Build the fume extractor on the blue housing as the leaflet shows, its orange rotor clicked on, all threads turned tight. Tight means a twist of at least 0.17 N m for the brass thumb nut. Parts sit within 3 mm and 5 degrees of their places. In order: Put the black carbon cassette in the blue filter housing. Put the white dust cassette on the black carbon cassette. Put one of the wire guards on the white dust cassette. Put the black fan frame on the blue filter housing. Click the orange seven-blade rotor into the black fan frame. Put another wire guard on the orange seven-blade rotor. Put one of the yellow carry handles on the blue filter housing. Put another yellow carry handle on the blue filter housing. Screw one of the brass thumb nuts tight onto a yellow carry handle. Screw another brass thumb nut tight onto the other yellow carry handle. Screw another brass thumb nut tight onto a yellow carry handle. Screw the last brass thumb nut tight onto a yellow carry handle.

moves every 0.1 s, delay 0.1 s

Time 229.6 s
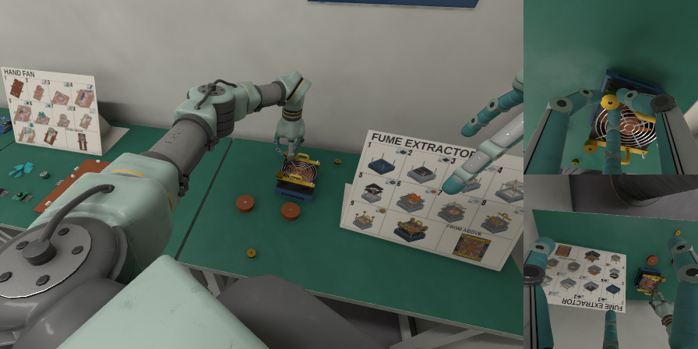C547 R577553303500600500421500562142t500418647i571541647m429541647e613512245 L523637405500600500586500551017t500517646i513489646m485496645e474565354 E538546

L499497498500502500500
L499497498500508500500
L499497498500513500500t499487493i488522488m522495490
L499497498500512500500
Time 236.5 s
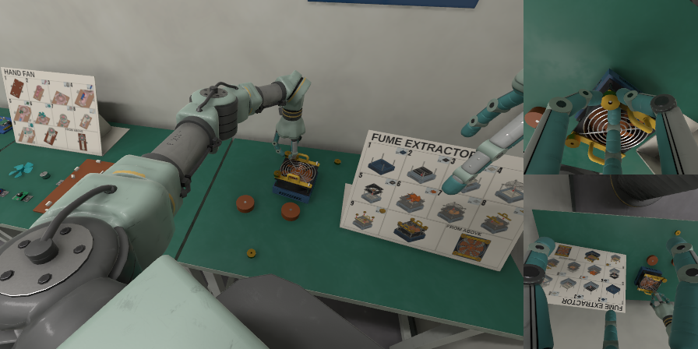C547 R577553303500600500421500562142t500418647i571541647m429541647e613512245 L523637405500600499571500570018t500517646i512488646m484496645e476566354 E538546

L499497498501514500500i489521490m523498490
L499497498500518500500
Li490522489m523497489
Li490523489m524495490
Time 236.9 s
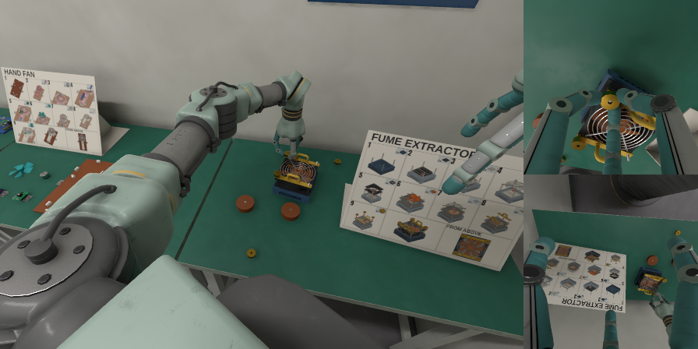C547 R577553303500600500421500562142t500418647i571541647m429541647e613512245 L524637405500600499581500559018t500516646i512487646m484497645e476566354 E538546

hold
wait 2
L498496498t500493497i493511495m512499495
L498494498t500501500i499500500m501500500
L498491498t500502500i501499500m499499500
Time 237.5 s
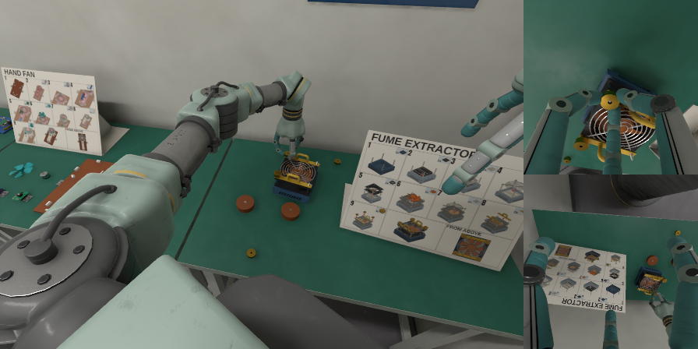C547 R577553303500600500421500562142t500418647i571541647m429541647e613512245 L524637405500600499582500558018t500517646i512487646m484497646e476565354 E538546

L499487497t500503500i503499500m498498500
L498481493t500503500i504499500m498497500
L496477488500499500500t500505500i506499500m496495500
L492477477500497500500i506500500m497494500
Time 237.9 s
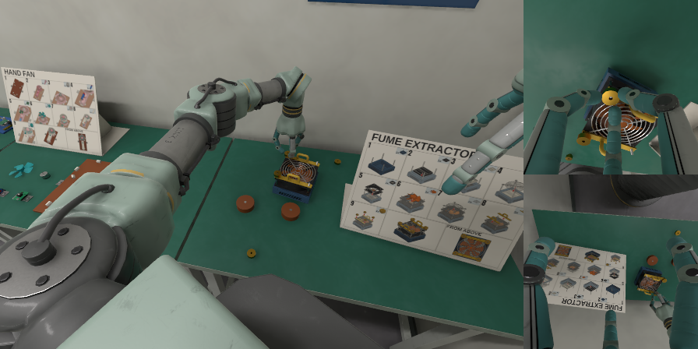C547 R577553303500600500421500562142t500418647i571541647m429541647e613512245 L523633405500600500582500557025t500520646i515486646m481495646e473562355 E538546

L487480465500495500500t500503500i505501500m498494500
L482485452500493500500i503502500
L479489443500492500500t500501501m500497501
L477493437500491500500
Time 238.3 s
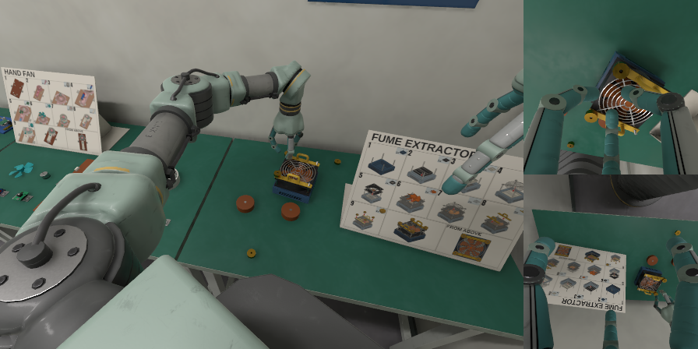C547 R577553303500600500421500562142t500418647i571541647m429541647e613512245 L519627393500600500578499562032t500524646i521487646m479489646e456560355 E538546

L476498434499491500500i501500500
L476501433499491500500
L476504433499490500500
L476507433499490500500
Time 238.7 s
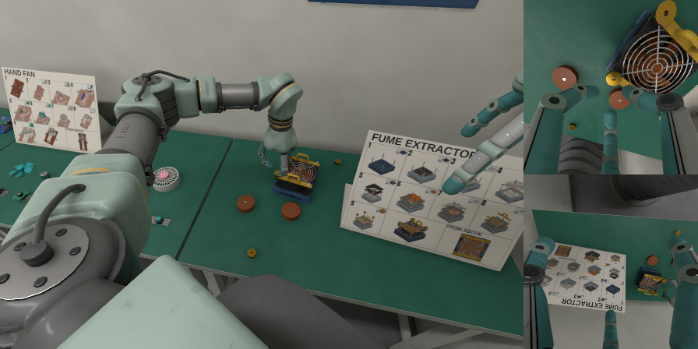C547 R577553303500600500421500562142t500418647i571541647m429541647e613512245 L511626372501600501571499570034t500525647i521487646m479488647e441561354 E538546

L476509433499490500500
L476511433499491500500
L477513434499491500500
L477516436499491500500
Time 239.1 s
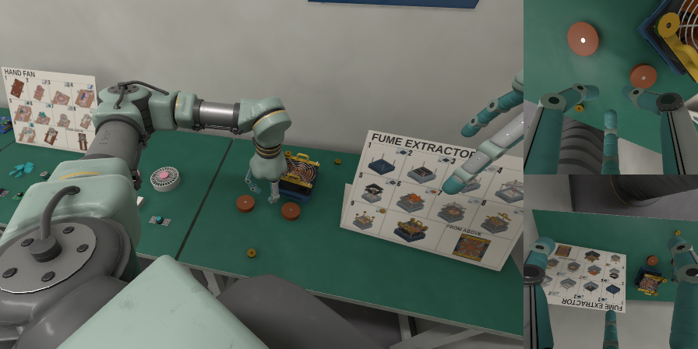C547 R577553303500600500421500562142t500418647i571541647m429541647e613512245 L503630350501600500563499578034t500525647i522487646m479488647e432565351 E538546

L478519438499491501500
L480522444500492501500
L483524453500493500500
L488523467500495500500
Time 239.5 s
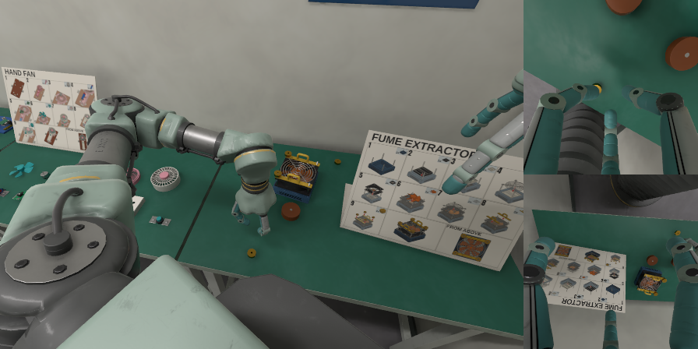C547 R577553303500600500421500562142t500418647i571541647m429541647e613512245 L496637330500600500555500584034t500525647i522487646m479488647e428571348 E538546

L493520479
L497513489
L499506495
L500501498500499500500
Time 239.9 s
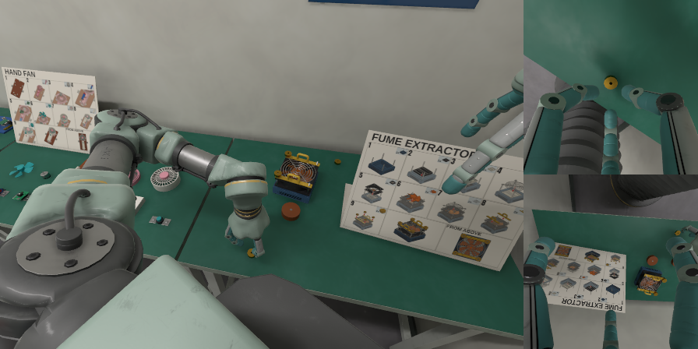C547 R577553303500600500421500562142t500418647i571541647m429541647e613512245 L493644324500600500552500586034t500525647i522487646m479488647e428575347 E538546

hold
hold
hold
hold
hold
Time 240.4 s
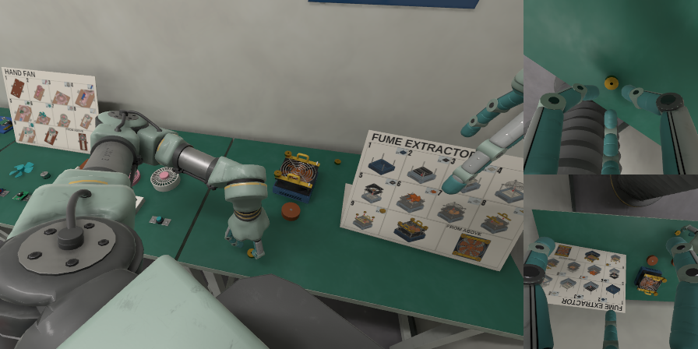C547 R577553303500600500421500562142t500418647i571541647m429541647e613512245 L493644324500600500551500586034t500525647i522487646m479488647e428575347 E538546

L500499499
L501499500
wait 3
L500509498
L500518498
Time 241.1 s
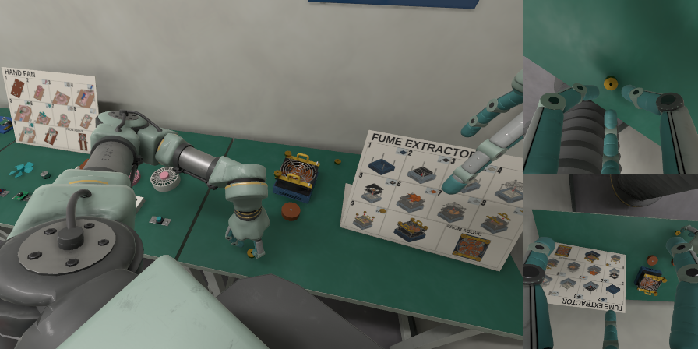C547 R577553303500600500421500562142t500418647i571541647m429541647e613512245 L493644324500600500551500586034t500525647i522487646m479488647e428575347 E538546

L500526498
L501527499
L500523498
L500516498
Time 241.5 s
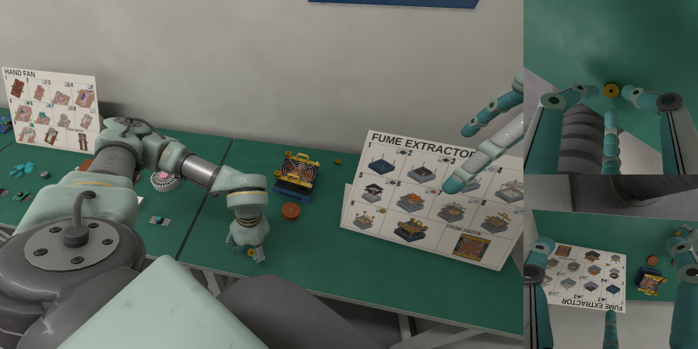C547 R577553303500600500421500562142t500418647i571541647m429541647e613512245 L494653324500600500551500586034t500525647i522487646m479488647e429580346 E538546

L500508498
L500503499
hold
hold
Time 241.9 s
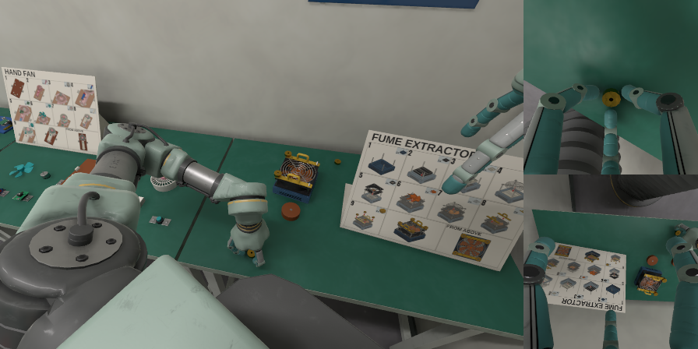C547 R577553303500600500421500562142t500418647i571541647m429541647e613512245 L493656324500600500551500586034t500525647i522487646m479488647e429581346 E538546

hold
L500500499t500494500i494504501m505503500
Li491505501
L501501498t500494499i494504500
L501500498t500495499i495503499m505503499
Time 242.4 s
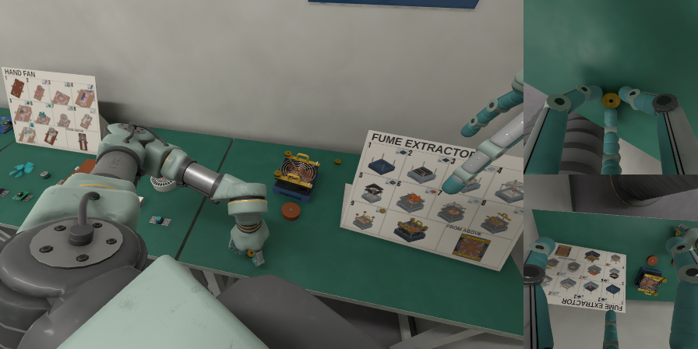C547 R577553303500600500421500562142t500418647i571541647m429541647e613512245 L493657324500600500551500586023t500519647i516491647m483490647e429582345 E538546

Li496502498m504502498
L500498499t500494497i492505496m508504496
L500494499t500494497m508505496
L500488499
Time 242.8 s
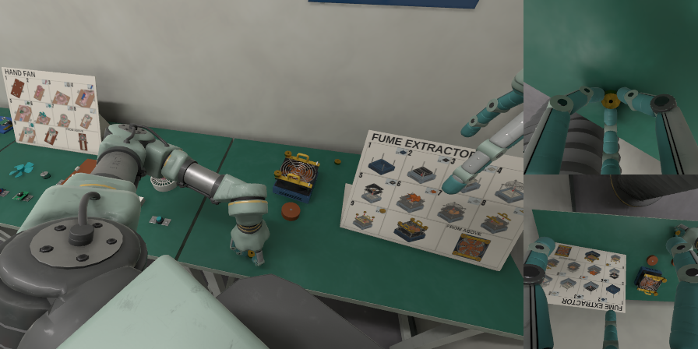C547 R577553303500600500421500562142t500418647i571541647m429541647e613512245 L494657324500600500551500586020t500518646i515491647m484491646e429582346 E538546

L500479499
L501472500500499500500m507504497
L506469506500491500500
L513469513500480500500
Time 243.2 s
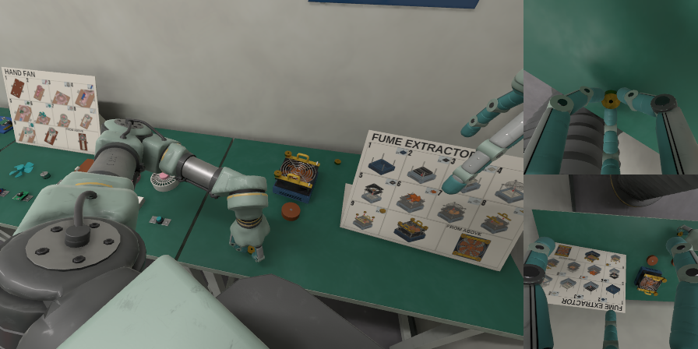C547 R577553303500600500421500562142t500418647i571541647m429541647e613512245 L494649324500600500549500587020t500518646i515491647m484491646e429578347 E538546

L523472523500466500500
L531473531500454500500
L536474537500445500500
L539475541500440500500t500494498i492505496
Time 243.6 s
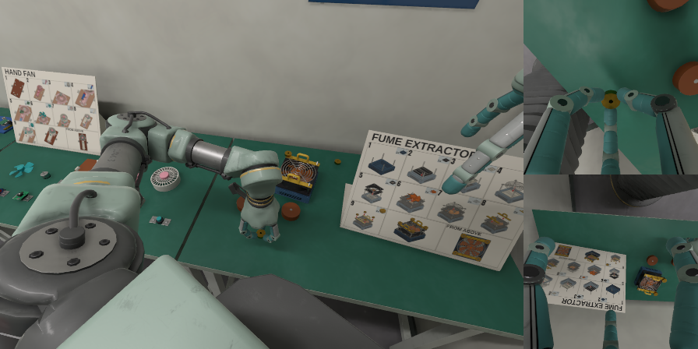C547 R577553303500600500421500562142t500418647i571541647m429541647e613512245 L503640334500600500503500600020t500518646i515491647m484491646e435577349 E538546

L541477542500437500500t500493497i491506495m509505496
L541478542500436500500t500492497i490507494m510506495
L542479543500436500500i489507494
L541480543501436500500
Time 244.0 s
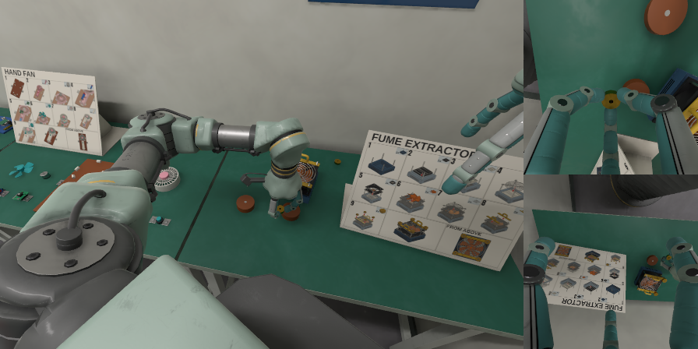C547 R577553303500600500421500562142t500418647i571541647m429541647e613512245 L517633349500600500435500576019t500518646i514491646m484491646e447578351 E538546

L541482543501437500500t500491496i490506495e545495506
L540484541501438500500e544490505
L537487539501442500500e543487504
L533490534501449500500
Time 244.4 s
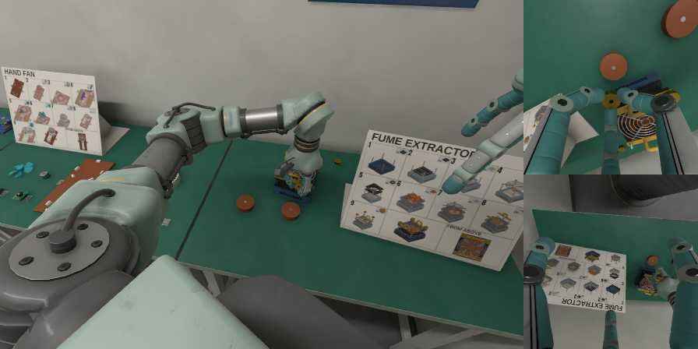C547 R577553303500600500421500562142t500418647i571541647m429541647e613512245 L530628363499600500401499514019t500518646i514491646m484491646e461575353 E538546

L524496525501462499500
L516501516501474499500
L509502508501486499500
L504500503
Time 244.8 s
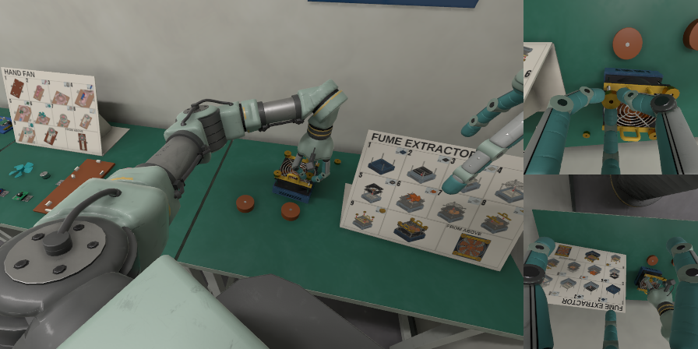C547 R577553303500600500421500562142t500418647i571541647m429541647e613512245 L537628371500600500403500477019t500518646i514491646m484491646e469575353 E538546

L501499500501498500500
Li491507495
hold
hold
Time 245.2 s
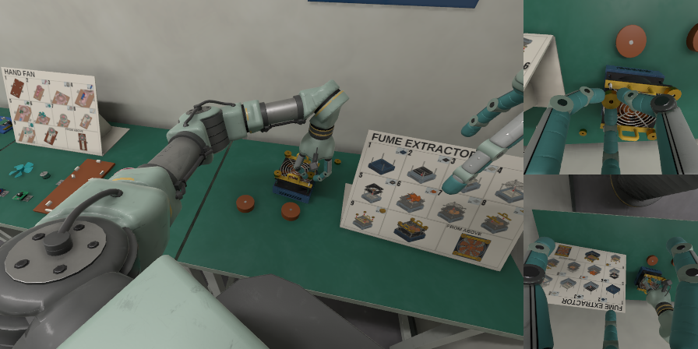C547 R577553303500600500421500562142t500418647i571541647m429541647e613512245 L537628371500600500403500475019t500518646i514491646m484491646e470575353 E538546

L500502498500494500500
L500506498499487500500
L500510498499481500500
L500510499500480500500
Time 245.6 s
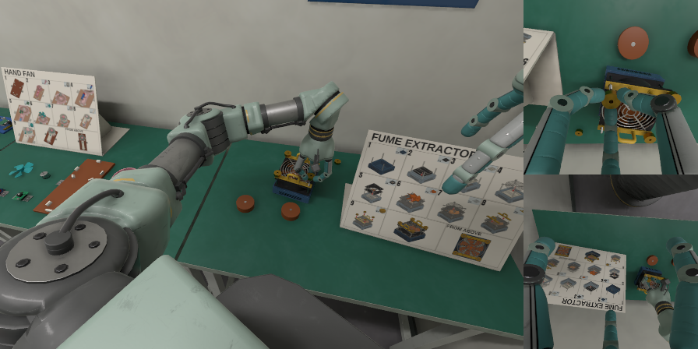C547 R577553303500600500421500562142t500418647i571541647m429541647e613512245 L537630371500600500407500464019t500518646i514491646m484491646e470577352 E538546

L500508499500486500500
L500506499
L500504498
L500503498
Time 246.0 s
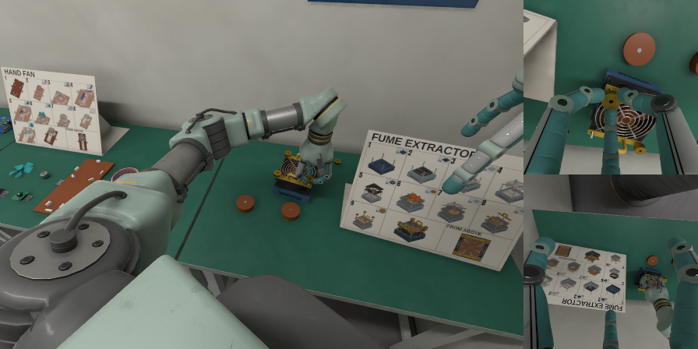C547 R577553303500600500421500562142t500418647i571541647m429541647e613512245 L538633371500600499412499453019t500518646i514491646m484491646e470580351 E538546

L500502498
L500502499
L500501499
hold
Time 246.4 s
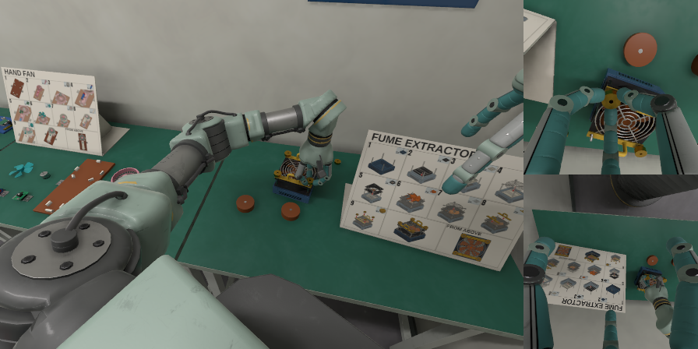C547 R577553303500600500421500562142t500418647i571541647m429541647e613512245 L538634371500600499412500453019t500518646i514491646m484491646e470581351 E538546

hold
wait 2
L499500498500507500500
L499501498500518500500
L499502499500537500500
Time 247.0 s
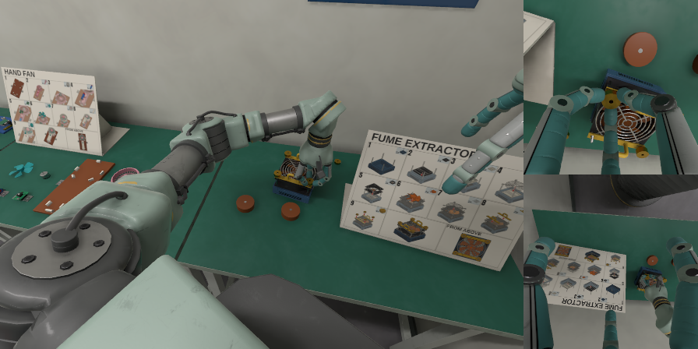C547 R577553303500600500421500562142t500418647i571541647m429541647e613512245 L537634371500600499409500459019t500518646i514491646m484491646e470580351 E538546

L500501499500554500500
L500500499500566500500
L500499499500571500500
L499498499500573500500i492508496m511506495
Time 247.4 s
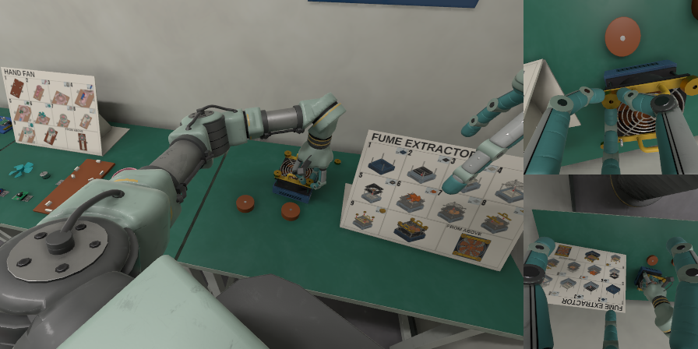C547 R577553303500600500421500562142t500418647i571541647m429541647e613512245 L538635371500600499404500527019t500518646i514491646m484491646e470576352 E538546

L499498499500573500500
L500498499500573500500
L500498499500573500500
L500498499500573500500
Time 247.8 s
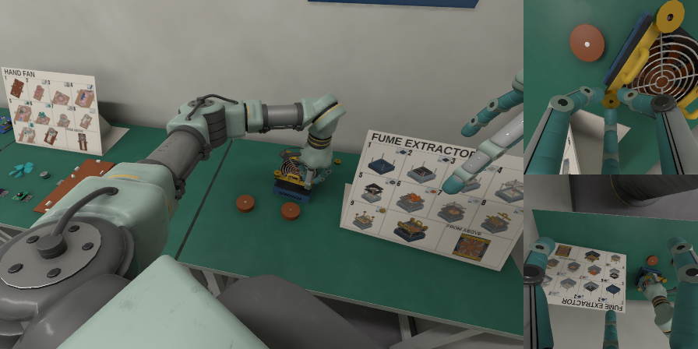C547 R577553303500600500421500562142t500418647i571541647m429541647e613512245 L538635371499600500457500590019t500517646i515491647m485491646e470571354 E538546

L500498499500573499500
L500498499500573499500
L500498499500573500500
L500498499500573500500
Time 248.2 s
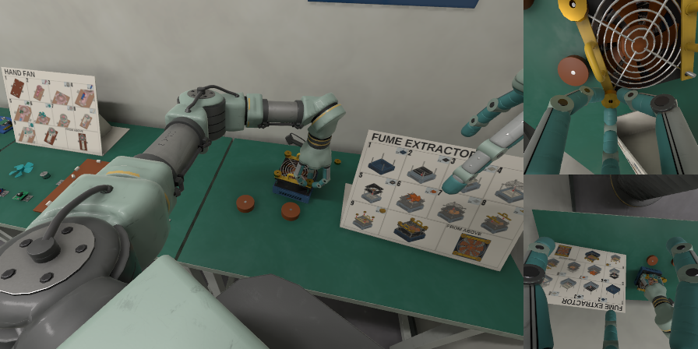C547 R577553303500600500421500562142t500418647i571541647m429541647e613512245 L538635371500600500539500592019t500517646i515491647m485491646e470566355 E538546

L500498499500573500500
L501498499500573500500
L501499499500574499500i494511495m510505495
L501500499500574499500t500490496i497514495m510503495
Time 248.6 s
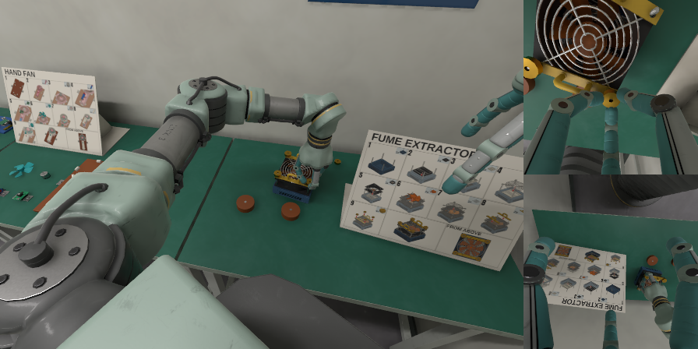C547 R577553303500600500421500562142t500418647i571541647m429541647e613512245 L538635371499600500595501532019t500517646i512488647m484492646e471561355 E538546

L501500498500574499500
L500499498500574499500
L501498498500574500500
L501498498500573500500
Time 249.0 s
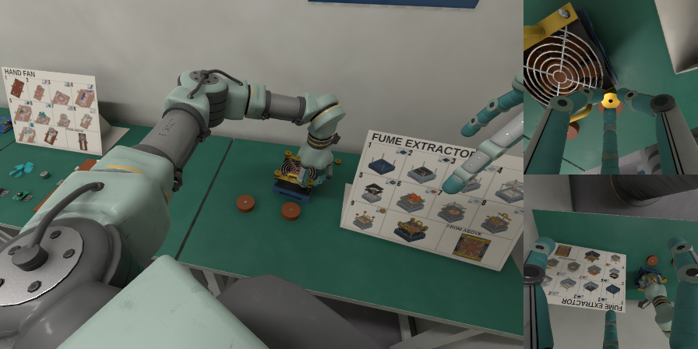C547 R577553303500600500421500562142t500418647i571541647m429541647e613512245 L538635371500600500586500449019t500517646i514490647m486490646e471558355 E538546

L501498498500573500500
L501499498500573500500
L501499498500574500500t500492496m508506496
L501498498500574500500
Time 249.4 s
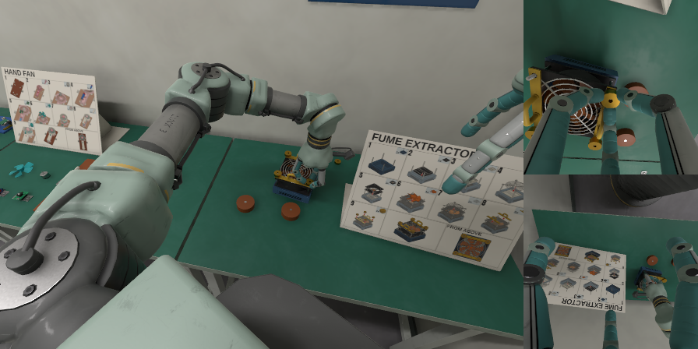C547 R577553303500600500421500562142t500418647i571541647m429541647e613512245 L538635371500600500519500402019t500517646i514489647m483495646e472554355 E538546

L501499498500570500500t500491496i494513495m511499496
L500500498500550500500i493514494m511494497
L501500498499527499500
hold
